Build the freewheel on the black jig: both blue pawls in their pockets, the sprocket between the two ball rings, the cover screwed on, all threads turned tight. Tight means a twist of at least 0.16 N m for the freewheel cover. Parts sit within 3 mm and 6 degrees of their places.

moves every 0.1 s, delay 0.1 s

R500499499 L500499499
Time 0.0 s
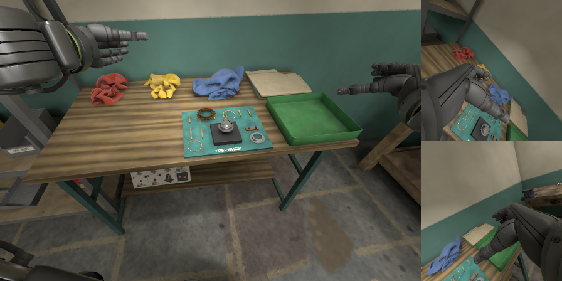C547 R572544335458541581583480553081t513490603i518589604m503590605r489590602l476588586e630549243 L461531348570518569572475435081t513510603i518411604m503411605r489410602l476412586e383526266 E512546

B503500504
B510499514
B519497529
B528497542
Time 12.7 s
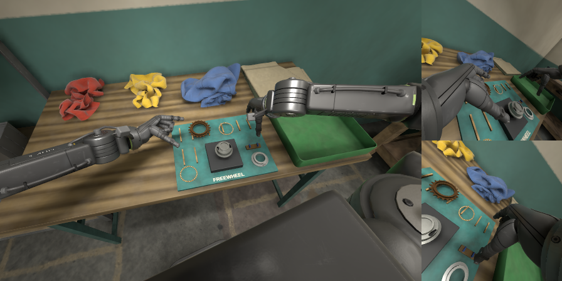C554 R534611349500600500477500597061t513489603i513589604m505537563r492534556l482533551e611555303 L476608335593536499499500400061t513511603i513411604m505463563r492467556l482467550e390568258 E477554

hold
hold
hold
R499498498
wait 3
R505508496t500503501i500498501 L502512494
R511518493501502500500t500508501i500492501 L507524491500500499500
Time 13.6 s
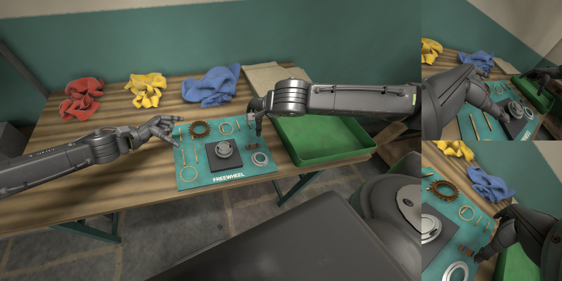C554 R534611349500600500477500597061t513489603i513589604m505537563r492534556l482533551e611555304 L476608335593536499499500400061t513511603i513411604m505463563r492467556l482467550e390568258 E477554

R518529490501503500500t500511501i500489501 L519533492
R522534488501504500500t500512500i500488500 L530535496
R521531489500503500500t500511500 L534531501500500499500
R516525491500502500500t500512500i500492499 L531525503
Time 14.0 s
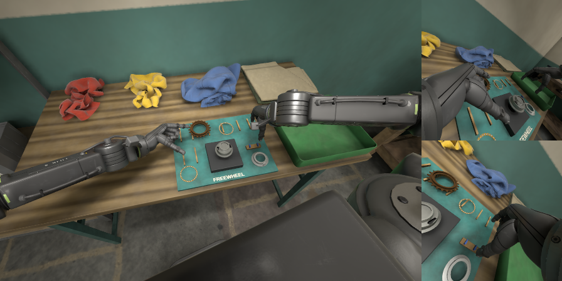C554 R539620347500600500480500598041t513502605i513575606m505537563r492534556l482533551e614556299 L482618334594535498498500400061t513511603i513411604m505463563r492467556l482467550e395580259 E477554

R510516494500502500500t500514500i500488500 L521515503
R506510496t500512500i500487500 L511507501
R503505497t500509500i500488500
Rt500503500i500495500
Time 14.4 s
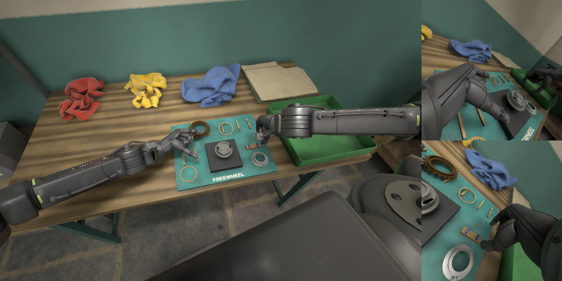C554 R542626345500600500482500598020t513517605i513562605m505537562r492534556l482533551e614556298 L489623335594534498498500400061t513511603i513411604m505463563r492467556l482467550e399584261 E477554

R501501498t500502500i500496500
hold
Rt500506499i500493499m500500499r500500498l500500498
Rt500501500i500499500m501500500r500500499l500500499
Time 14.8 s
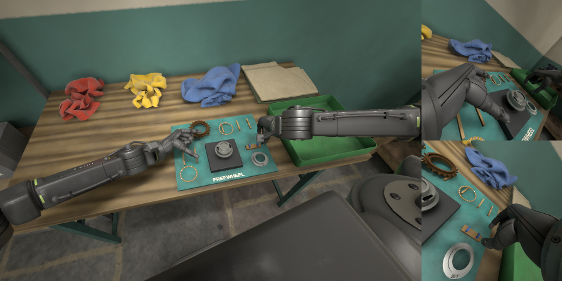C554 R543626345500600500482500598015t513520605i513557605m505537562r492534556l482533551e615556298 L489623335594535498498500400061t513511603i513411604m505463563r492467556l482467550e399584261 E477554

Rt500506499i500495499m500500499
Rt500499500i500503500m500500501r500500501
hold
hold
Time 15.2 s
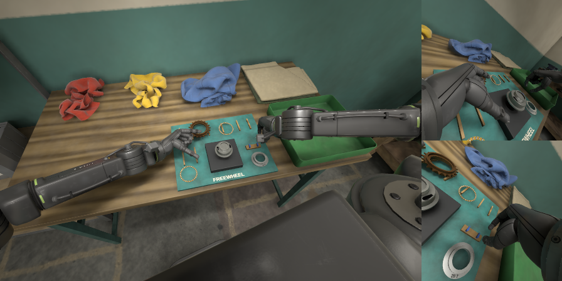C554 R543626345500600500482500598011t513523604i513555605m505537562r492534555l482533550e615556298 L489623335594535498498500400061t513511603i513411604m505463563r492467556l482467550e399584261 E477554

hold
hold
R498505499
R497511499
R496516498
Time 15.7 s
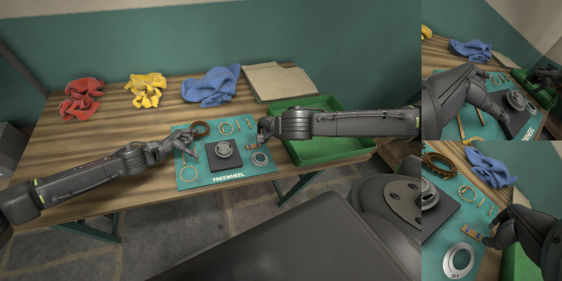C554 R543627345500600500482500598012t513522604i513557605m505537563r492534556l482533550e615556298 L489623335594535498498500400061t513511603i513411604m505463563r492467556l482467550e399584261 E477554

R497517498
R498514499
R499512499
R499508499
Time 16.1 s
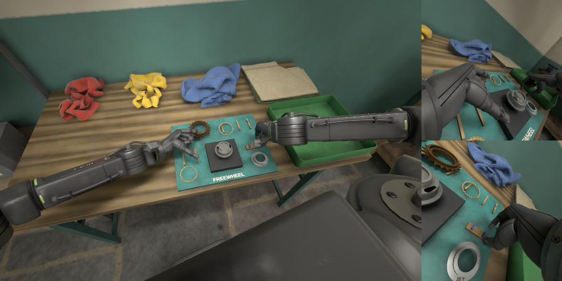C554 R542633345500600500482500598012t513522604i513557605m505537563r492534556l482533550e613558300 L489623335594535498498500400061t513511603i513411604m505463563r492467556l482467550e399584261 E477554

R499506499
hold
hold
hold
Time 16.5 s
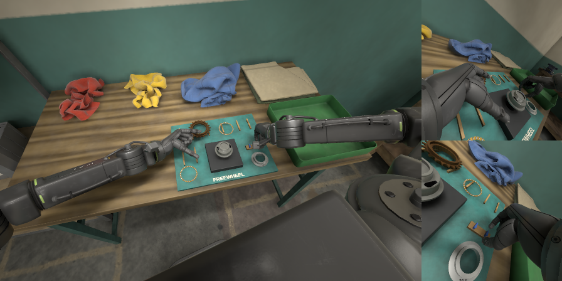C554 R542634345500600500482500598012t513522604i513557605m505537563r492534556l482533550e612559301 L489623335594535498498500400061t513511603i513411604m505463563r492467556l482467550e399584261 E477554

R500500498
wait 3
Rt500502500i500499500
Rt500505500i500497500
hold
Rt500504500i500497500
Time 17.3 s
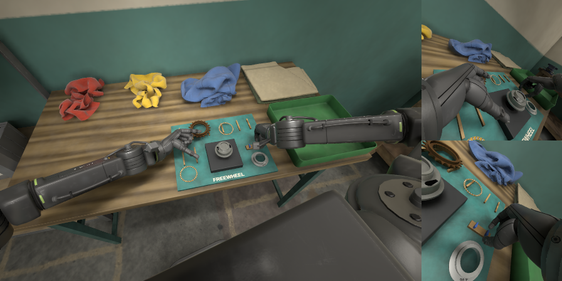C554 R542635345500600500482500598009t513525604i513555605m505537563r492534556l482533550e612559301 L489623335594535498498500400061t513511603i513411604m505463563r492467556l482467550e399584261 E477554

Rt500504500i500497500
Ri500497500
Rt500504500i500497500
Rt500500499i499500500m500500499
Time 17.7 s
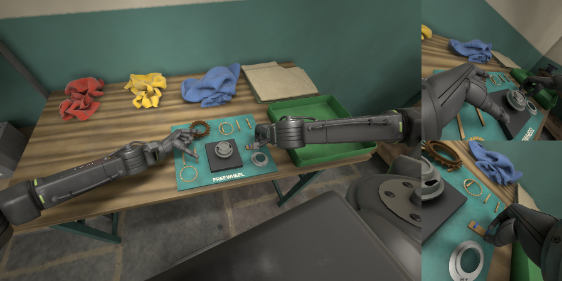C554 R542635345500600500482500598004t513528605i513553605m505537563r492534556l482533550e612559301 L489623335594535498498500400061t513511603i513411604m505463563r492467556l482467550e399584261 E477554

Rr500500499
hold
Rt500501500i500498499m500500499l501500499
Ri500498500r500500499
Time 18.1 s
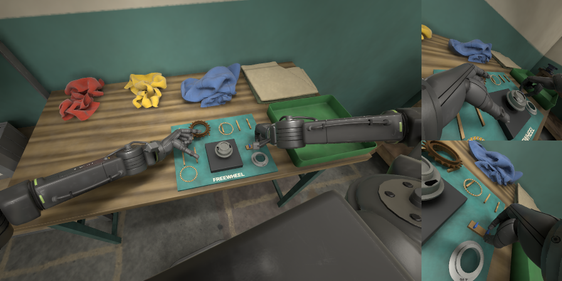C554 R542635345500600500482500598005t513528604i513553605m505537562r492534555l482533550e612559301 L489623335594535498498500400061t513511603i513411604m505463563r492467556l482467550e399584261 E477554

Ri500499500
Rt500502500
hold
R499497499
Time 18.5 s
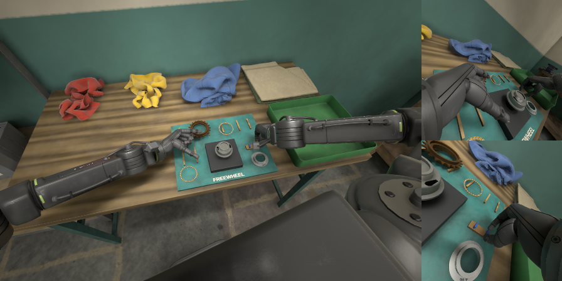C554 R542635345500600500482500598004t513528604i513552605m505537561r492534554l482533549e612559301 L489623335594535498498500400061t513511603i513411604m505463563r492467556l482467550e399584261 E477554

R495488497
R487478494m500500499
R472472488500499500500
R457471482500497500500e481502527
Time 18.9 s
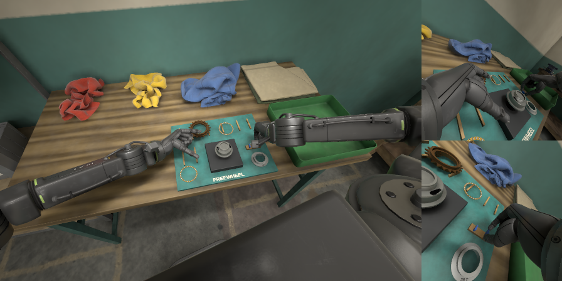C554 R540631344500600500482500598004t513528604i513553605m505537561r492534554l482533549e612558301 L489623335594535498498500400061t513511603i513411604m505463563r492467556l482467550e399584261 E477554

R446472478500496500500
R444474477500496500500
R452480480
R464485484500498500500e470503530
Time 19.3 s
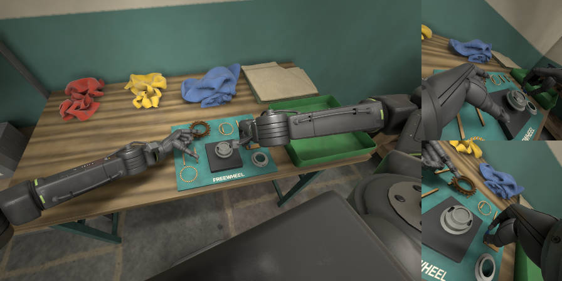C554 R524623337500600500479500598004t513528604i513553605m505537561r492534554l482533549e605560310 L489623335594535498498500400061t513511603i513411604m505463563r492467556l482467550e399585261 E477554

R477490489500498500500e479496521
R486493493e484491515
R492496496
hold
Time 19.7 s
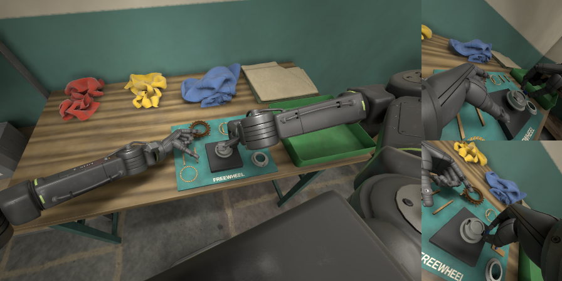C554 R517619334500600500477500597004t513528604i513553605m505537561r492534554l482533549e597560318 L489623335594535498498500400061t513511603i513411604m505463563r492467556l482467550e399584261 E477554

R497499498
hold
hold
hold
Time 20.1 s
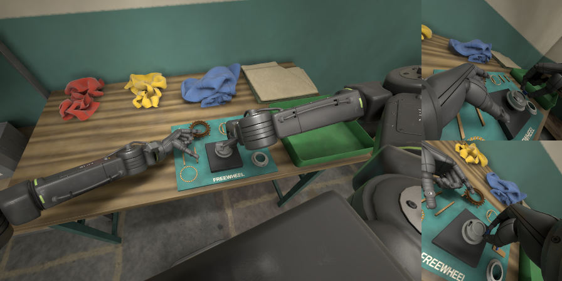C554 R516619334500600500477500597004t513528604i513553605m505537561r492534554l482533549e595559319 L489623335594535498498500400061t513511603i513411604m505463563r492467556l482467550e399584261 E477554

hold
R500500498501500501500
R500501498
R501502498502500502500
R501502498502500502500
R501503499502501503500
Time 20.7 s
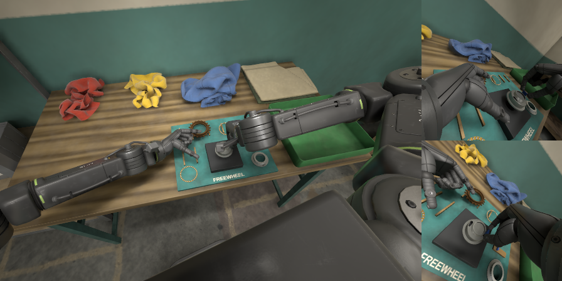C554 R516620333498600501477498597004t513528604i513553605m505537561r492534554l482533549e596559319 L489623335594535498498500400061t513511603i513411604m505463563r492467556l482467550e399584261 E477554

R500503499
R500504499501500502500
R500503498501500501500
R500503498
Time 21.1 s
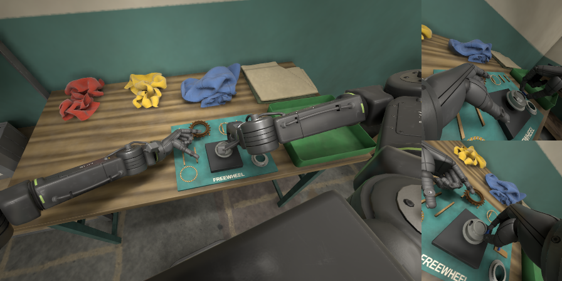C554 R516621334496600503477496597004t513528604i513553605m505537561r492534554l482533549e597560318 L489623335594535498498500400061t513511603i513411604m505463563r492467556l482467550e399584261 E477554

hold
hold
hold
R500500499
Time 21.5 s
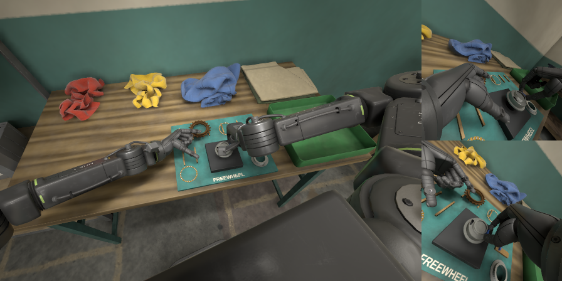C554 R516621333496600503477496597004t513528604i513553605m505537561r492534554l482533549e597560318 L489623335594535498498500400061t513511603i513411604m505463563r492467556l482467550e399584261 E477554

hold
hold
hold
hold
